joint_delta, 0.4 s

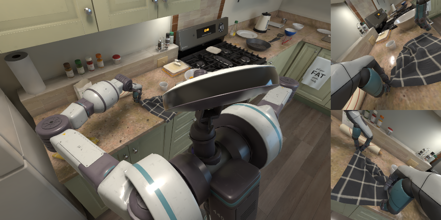R joints 64 83 -48 130 53 -64 52, 584 -375 1003, -1 0 -100, 100 0 -1, 34, tips 21 31 153, 29 85 154, 6 85 155. L joints 104 22 -91 87 74 -49 14, 775 -136 969, 1 0 -100, -57 82 -1, 0, tips 20 -47 154, 30 -65 155, 3 -60 154. Torso joints 488. Base. Camera -66 287 1796, 55 -45 -71, -60 -80 4

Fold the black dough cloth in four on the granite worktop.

R502484501505490483509501t500500500i500501500m500500500 L500506501503495499507500t506465484i499524488m503510494 B500500500
